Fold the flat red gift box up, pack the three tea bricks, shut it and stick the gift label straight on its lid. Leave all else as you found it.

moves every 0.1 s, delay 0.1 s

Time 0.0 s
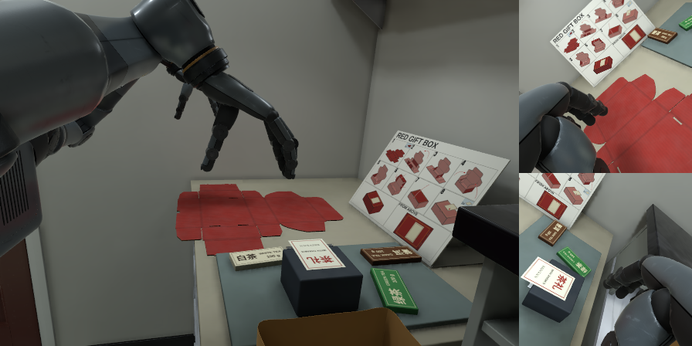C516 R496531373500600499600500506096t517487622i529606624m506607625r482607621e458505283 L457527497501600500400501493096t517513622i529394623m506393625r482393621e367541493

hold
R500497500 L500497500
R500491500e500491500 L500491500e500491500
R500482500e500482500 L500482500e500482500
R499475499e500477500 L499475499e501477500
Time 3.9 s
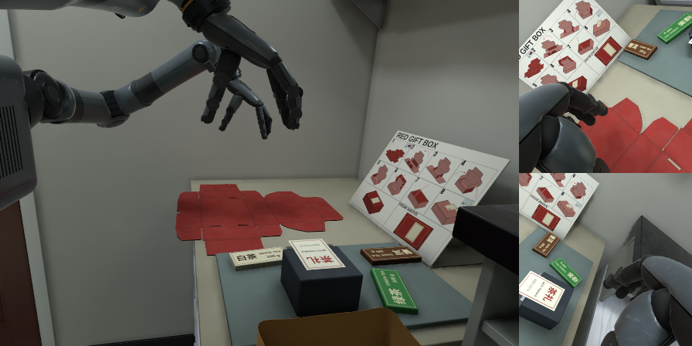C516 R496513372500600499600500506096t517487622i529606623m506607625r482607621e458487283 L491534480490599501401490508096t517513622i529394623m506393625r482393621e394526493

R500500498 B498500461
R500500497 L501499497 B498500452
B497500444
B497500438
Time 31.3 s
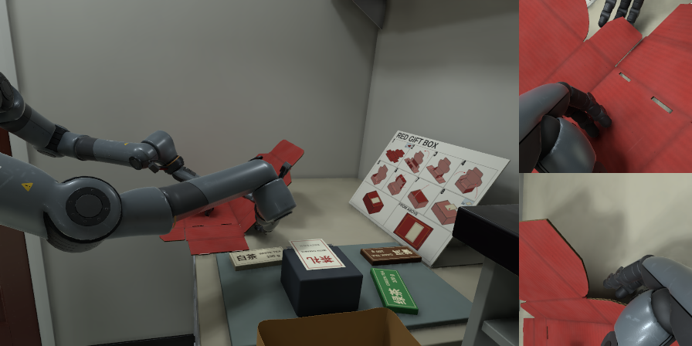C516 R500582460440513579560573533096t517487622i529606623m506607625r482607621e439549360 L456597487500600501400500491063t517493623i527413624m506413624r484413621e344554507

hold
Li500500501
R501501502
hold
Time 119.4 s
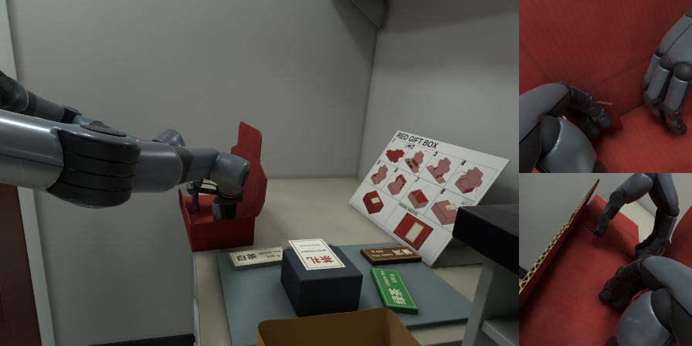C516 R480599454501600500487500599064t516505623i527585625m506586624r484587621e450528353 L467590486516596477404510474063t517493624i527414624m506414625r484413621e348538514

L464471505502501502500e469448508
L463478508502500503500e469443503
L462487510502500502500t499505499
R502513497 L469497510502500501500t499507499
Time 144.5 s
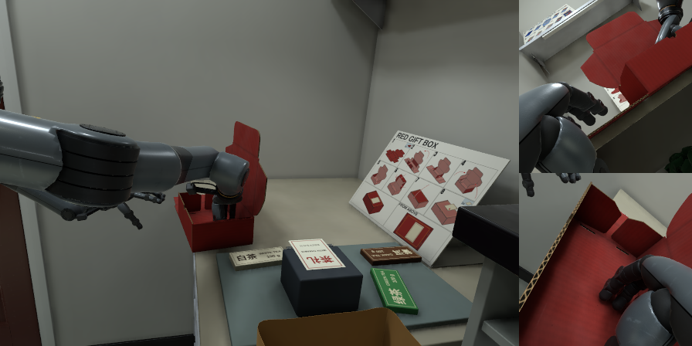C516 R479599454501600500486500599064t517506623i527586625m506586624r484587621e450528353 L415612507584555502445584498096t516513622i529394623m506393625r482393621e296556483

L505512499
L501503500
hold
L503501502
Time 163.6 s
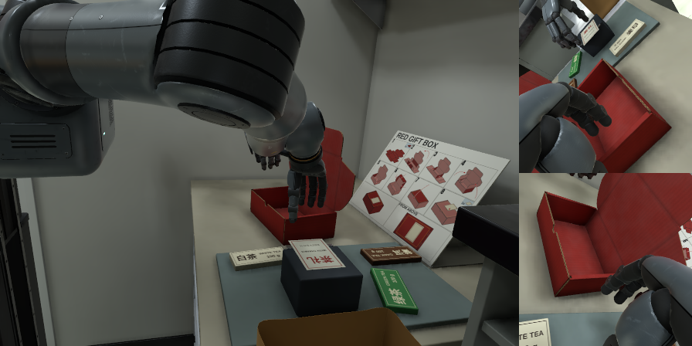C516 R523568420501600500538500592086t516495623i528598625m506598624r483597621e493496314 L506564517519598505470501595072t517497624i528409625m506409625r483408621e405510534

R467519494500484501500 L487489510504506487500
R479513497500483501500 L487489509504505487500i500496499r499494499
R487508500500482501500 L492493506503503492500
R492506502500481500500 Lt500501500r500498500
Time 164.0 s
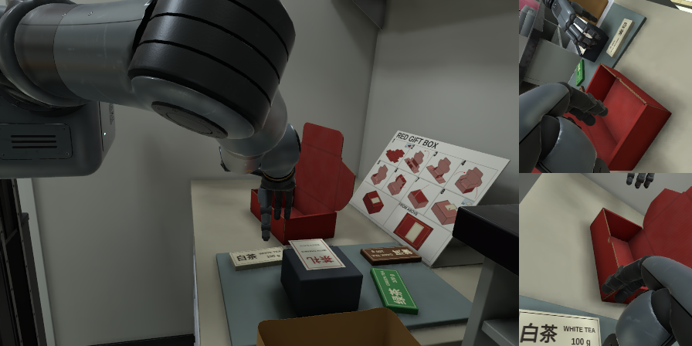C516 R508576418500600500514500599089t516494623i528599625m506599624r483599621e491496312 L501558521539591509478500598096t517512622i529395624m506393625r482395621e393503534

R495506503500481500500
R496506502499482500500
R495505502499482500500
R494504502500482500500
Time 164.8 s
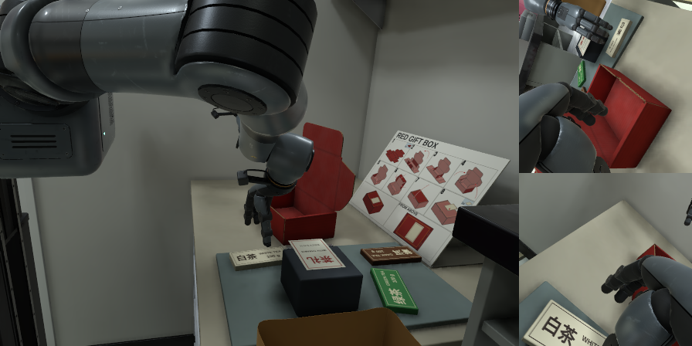C516 R504580420500600500470500595089t516494623i528599625m506599624r483599621e496493319 L501558522541591509479500598096t517513622i529394623m506393625r482393621e392503534

R500503500t500504500i500497500m500496500r500497500
R500518499t500510500i499492500m500491500r501492500e503505505
R500534498t500513500i499489500m500487500r501488500
R501534499500499501500t500512500i499489500m500488500r501488500
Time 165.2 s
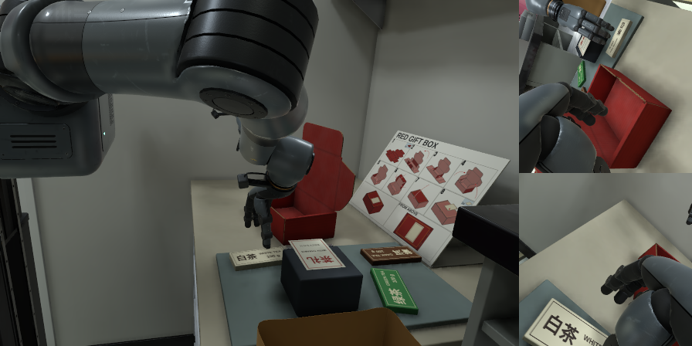C516 R503583419500600500470500595081t516498623i528595625m506595624r483596621e497494320 L501558522541591509479500598096t517513622i529394623m506393625r482393621e392503534

R501526499t500512500i499489500m500488500r501488500
R500517500t500505500i500495500m500495500r500495500
R499510500t500504500i500496500m500495500r500495500
Rt501504500m500499500r500495500
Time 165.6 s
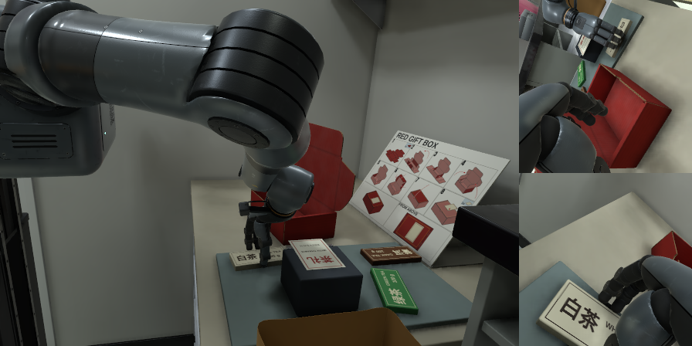C516 R504595419499600500469500595055t516511624i527583625m506582624r484582621e498501323 L501558522541591509479500598096t517513622i529394623m506393625r482393621e392503534

R500502499t501516499i499492500m500496500r500498500
Rt502527496i499487499m500493499r500497500
Rt502530495i499485498m500492499r500496499
Rt503530494i499484497m500490498
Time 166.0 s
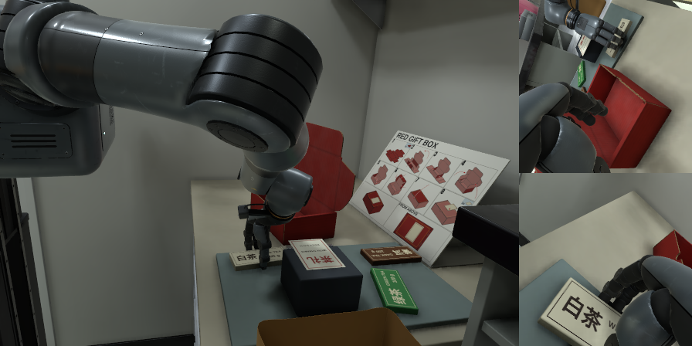C516 R504596419499600500469500595053t516512624i527581625m506582624r484582621e498501323 L501558522541591509479500598096t517513622i529394623m506393625r482393621e392503534

hold
Rt503528494
R500499499t503527495i499486498r500496500
R500492499t502525496i499487499m500491499
R500481500t502523497i499488499m500492499
R501466500500501499500t502521497i499489499m500493499r500497500
R500459500500503500500t502519498i499490499e495476490 Le500501500
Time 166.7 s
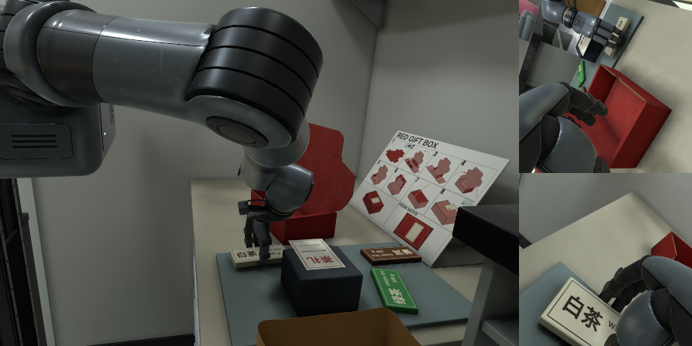C516 R504592419499600500469500595053t516512624i527581625m506581625r484581621e498499322 L501558522541591509479500598096t517513622i529394623m506393625r482393621e392503534

R502468500500509500500t501518498i499491499m500494499
R503484501500514500500
R504493501500517500500t501520497i499490499
R505494500500518500500t501521497m500493499
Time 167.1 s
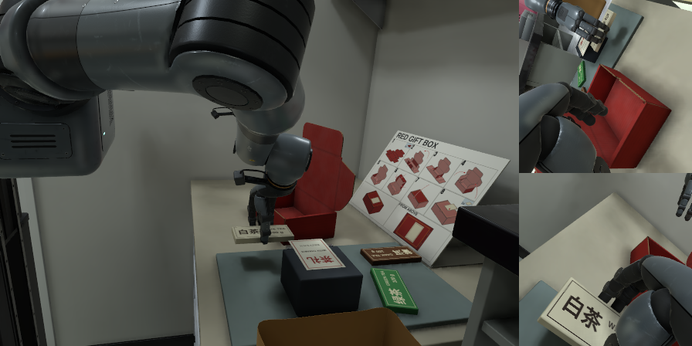C516 R504580419500600500481500598053t517512624i527581625m506581625r484581621e495492318 L500558522541591509479500598096t517513622i529394623m506393625r482393621e392503534

R504493500500518501500i499489499
R504493501500519500500t501522497
R507493504500519500500
R511495507500518500500
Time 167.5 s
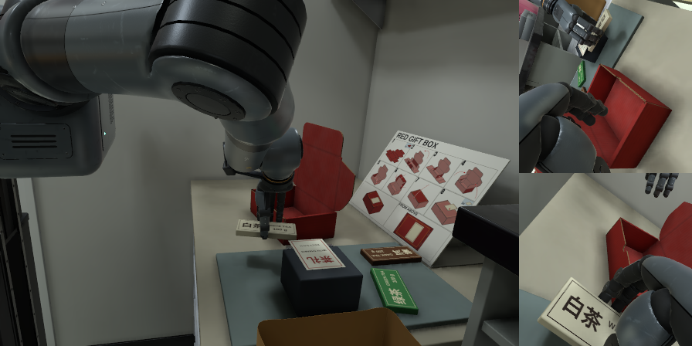C516 R507577419500600500508500600053t516512624i527581625m506581625r484581621e492494314 L501558522541591509479500598096t517513622i529394623m506393625r482393621e392503534

R521497516500518500500 L500500500
R531499526500519500500
R535500532501519500500e516516530
R535499533500519500500
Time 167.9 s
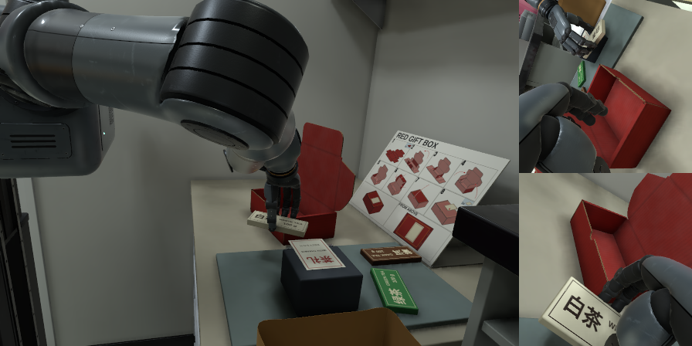C516 R515575426500600500534501594053t516512624i527581625m506582625r484582621e495501318 L500558522541591509479500598096t517513622i529394623m506393625r482393621e392503534

R534498533500518500500
R532498534500518500500
R526499536500518499500t503521497m500492498
R518500539500518499500
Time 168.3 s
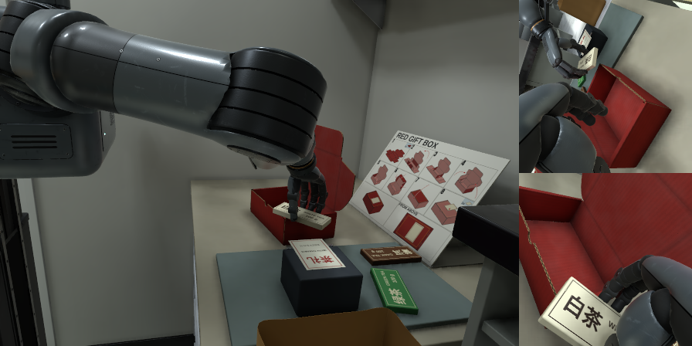C516 R532575441499600499561501579053t516512624i527581625m506582625r484582621e503508337 L501558522541591509479500598096t517513622i529394623m506393625r482393621e392503534

R504501544500518499500
R490501548500518500500e502514553
R483502551500518500500e498511558
R482502551500518499500e493510560
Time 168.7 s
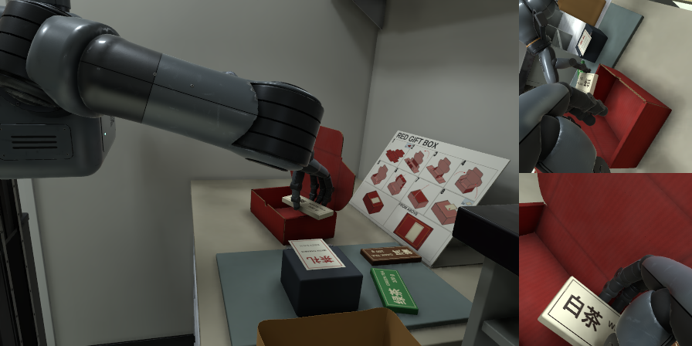C516 R534576457499600500578501563053t517512624i527581625m506581625r484581621e505513352 L501558522541591509479500598096t517513622i529394623m506393625r482393621e392503534

R482502551500518499500e487509562
R484502547500517500500
R489501530500510500500
R495500511
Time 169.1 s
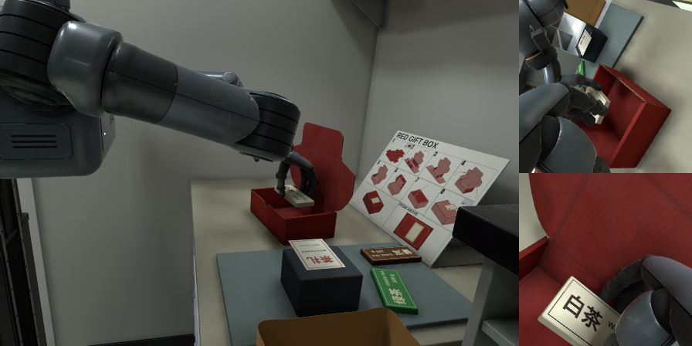C516 R528577479499600500592501540053t517512624i527581625m506581625r484581621e501517378 L501558522541591509479500598096t517513622i529394623m506393625r482393621e392503534

hold
hold
R500500499500500500500
hold
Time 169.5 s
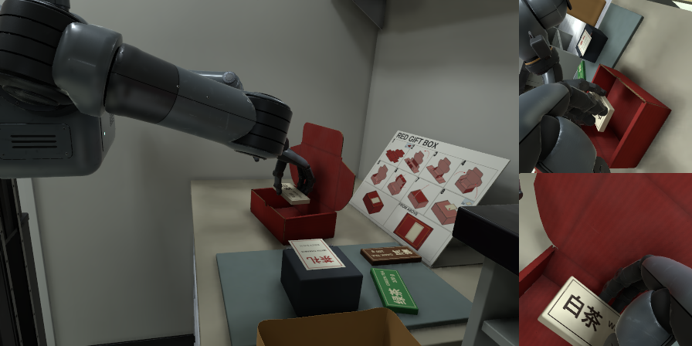C516 R527577481500600500593500537053t517512624i527581625m506581625r484581621e499517381 L501558522541591509479500598096t517513622i529394623m506393625r482393621e392503534

R499510500
R500529498t501522497r500497500
R500540497
R500540497500501500500e492516504
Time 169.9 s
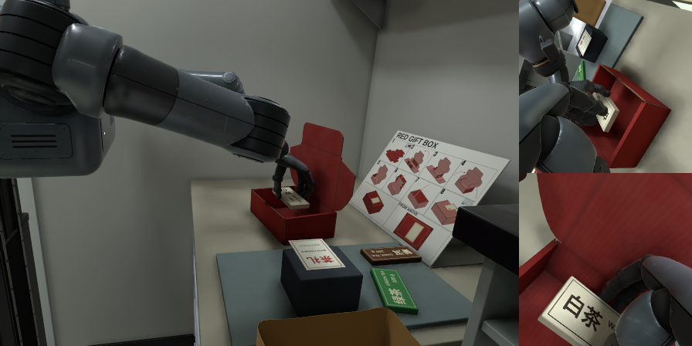C516 R527585481500600500593501537053t517512624i527581625m506581625r484581621e497522382 L500558522541591509479500598096t517513622i529394623m506393625r482393621e392503534

R500531498e493511504
R499519500e495507502
R499511500
R499509499
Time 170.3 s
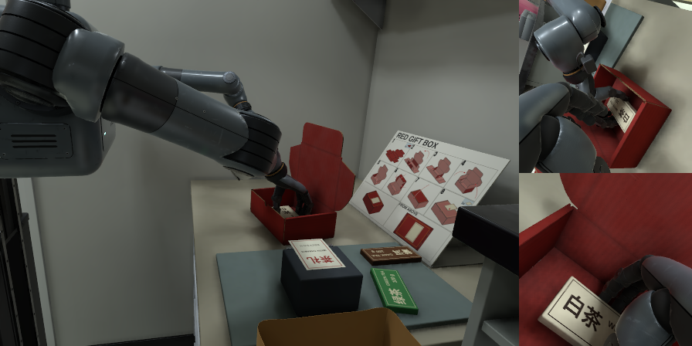C516 R527596481500600499593500536053t517512624i527581625m506581625r484581621e495526383 L501558522541591509479500598096t517513622i529394623m506393625r482393621e392503534

R500506499
hold
hold
Rt500523497i499488499
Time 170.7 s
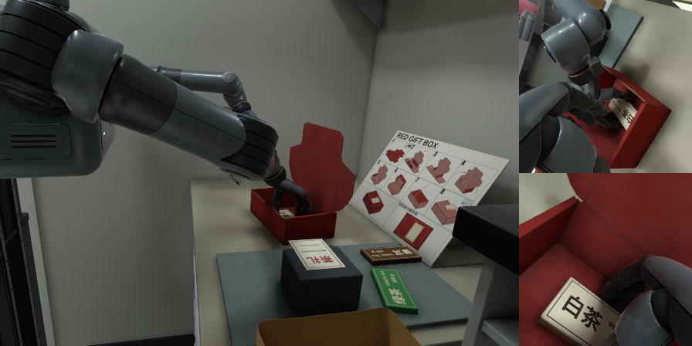C516 R527598480500600500593500537053t517512624i527581625m506581624r484581621e495527384 L500558522541591509479500598096t517513622i529394623m506393625r482393621e392503534

Rt500523496
Rt500512499i500494500m500496500r500498500
Rt501500500i500501500m500500501r500499500
Rt500499500m500501500r500501500
Rt500499500i500502500m500502500r500502500
R500501500t500499500i500502500m500502499r500503500
Rt500498500i500503500m500503500r500503500
Rt500491500i501509500m500510500r499508500
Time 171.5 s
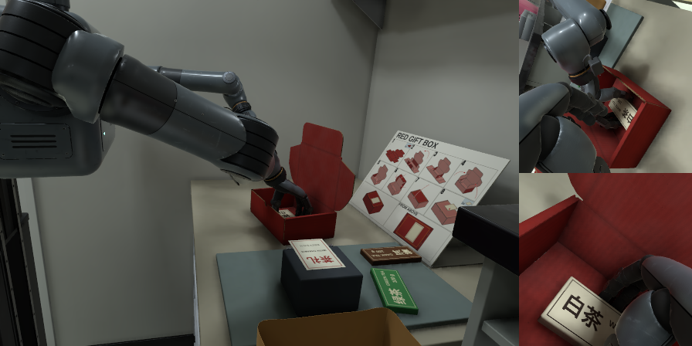C516 R527598480500600500593500536058t517509624i527583625m506583624r484584621e495527384 L500558522541591509479500598096t517513622i529394623m506393625r482393621e392503534

Rt500487499i501515499m500514500r499513500
Rt500487500i502519499m500516500r499512500
Ri501509500m500515500r499508500
Rt500497500i500501500m500511500
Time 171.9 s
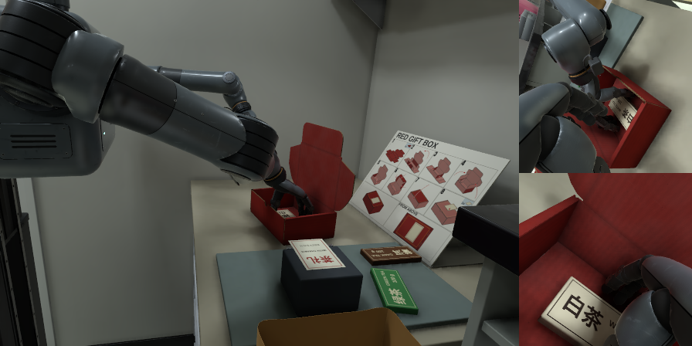C516 R527598480500600500593500536091t517495624i529603624m506600624r483597621e494527384 L500558522541591509479500598096t517513622i529394623m506393625r482393621e392503534

Ri500496501
Ri500498500
Ri500499500m500500499
R500499500m500498500
Rm500496500
R500488500m500495501
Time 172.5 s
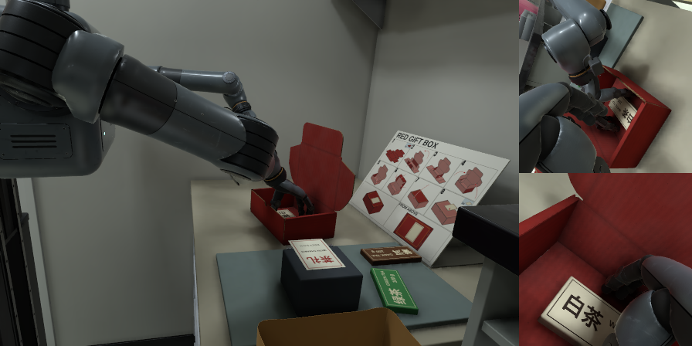C516 R527598480500600500593500536091t517495624i528599625m506605624r483598621e495527384 L501558522541591509479500598096t517513622i529394623m506393625r482393621e392503534

R499469499m500495501
R499455499e512480493
R498452499e512477494
R502461488500501500500
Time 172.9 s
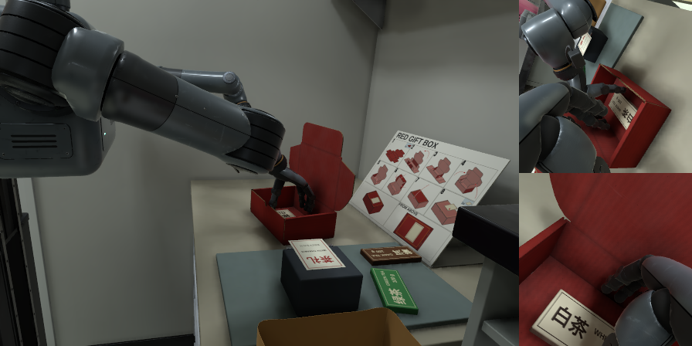C516 R527585480500600500593500536088t517495624i528599625m506599625r483598621e499520381 L501558522541591509479500598096t517513622i529394623m506393625r482393621e392503534

R510479468500503500500
R517493453500506500500
R519498447499506501500e510497455
R518498447499506501500e508493455
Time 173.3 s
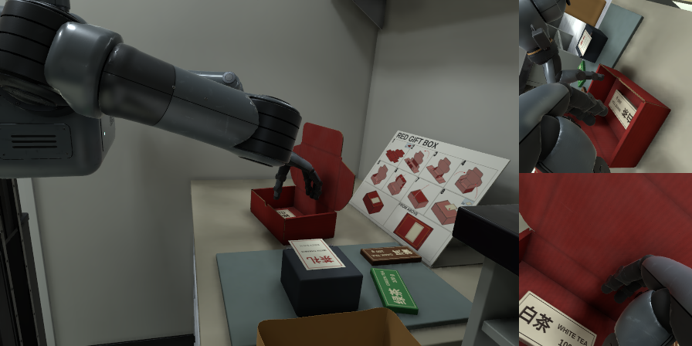C516 R531576466501600500595499531088t517495624i528599625m506599625r483598621e503518365 L501558522541591509479500598096t517513622i529394623m506393625r482393621e392503534

R517498449500506500500
R520499451499506500500
R525499453499506500500
R529500455499506500500e498491465
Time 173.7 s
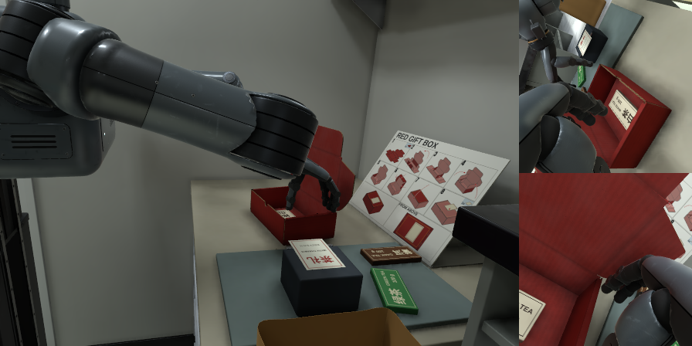C516 R537575447500600500597500524088t517495624i528599625m506599625r483598621e504516350 L501558522541591509479500598096t517513622i529394623m506393625r482393621e392503534

R532501456500506500500
R534501457500506501500
R534501458500505501500
R533500458500505500500e494491475
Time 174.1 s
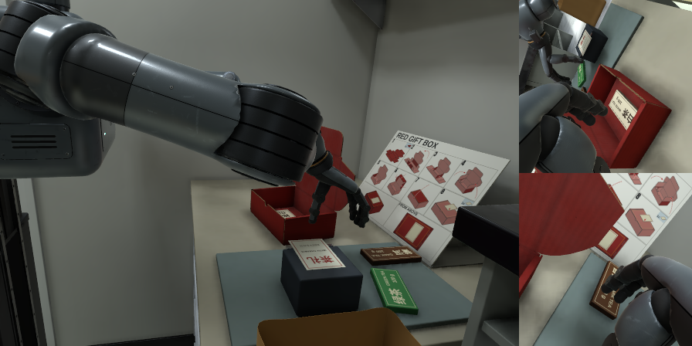C516 R549575427500600500599500515088t517495624i528599625m506599625r483598621e502513336 L501558522541591509479500598096t517513622i529394623m506393625r482393621e392503534

R533501458500506499500e494491478
R532501459499506499500e494492481
R529503461500507500500e495494485
R524507465500511500500
